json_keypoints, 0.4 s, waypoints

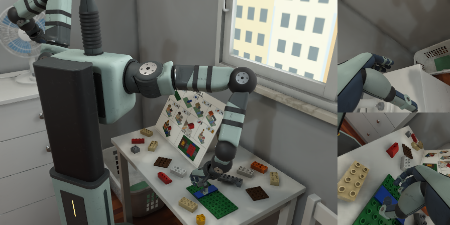R 73 -393 37, 1 1 -100, 55 83 1, 18, tips 14 18 91, 14 61 91, 5 36 62, -8 34 55. L 276 427 405, 0 0 -100, -100 0 0, 81, tips 13 10 103, 18 -89 104, 3 -90 105, -11 -90 102. Base. Camera -792 -671 792, 82 38 -43, 41 -91 -1
{"right": {"points": [72.4, -394.0, 156.5, 62.7, -408.5, 36.3, 83.5, -377.0, 36.7], "thumb": [13.8, 18.1, 90.7], "index": [14.2, 60.6, 91.4], "middle": [5.2, 36.2, 62.0], "ring": [-8.3, 33.8, 55.1]}, "left": {"points": [275.9, 426.9, 524.8, 225.4, 427.0, 404.9, 326.0, 426.9, 404.8], "thumb": [12.6, 10.3, 103.3], "index": [17.7, -89.0, 104.3], "middle": [3.3, -89.5, 105.3], "ring": [-10.5, -90.1, 102.1]}, "base": [0.0, 0.0, 0.000]}

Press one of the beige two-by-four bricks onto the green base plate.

{"right": {"points": [72.6, -393.9, 156.4, 51.0, -426.3, 35.9, 95.7, -358.8, 37.0], "thumb": [14.8, -7.1, 104.4], "index": [16.5, 86.9, 104.5], "middle": [4.0, 71.9, 104.5], "ring": [-8.3, 33.9, 54.4]}, "left": {"points": [276.2, 427.3, 524.6, 225.8, 427.2, 404.6, 326.4, 427.1, 404.5]}, "base": [-0.3, -0.4, 0.000]}
